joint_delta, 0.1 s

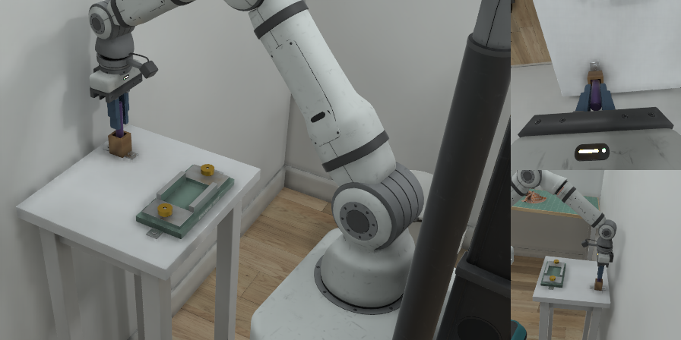R joints 5 36 87 0 57 -11, 657 -51 80, 0 0 -100, -11 99 0, 15. Torso joints 404. Base. Camera -211 815 803, 43 -70 -57, -83 -55 5

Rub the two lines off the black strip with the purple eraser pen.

R500498499500503500485
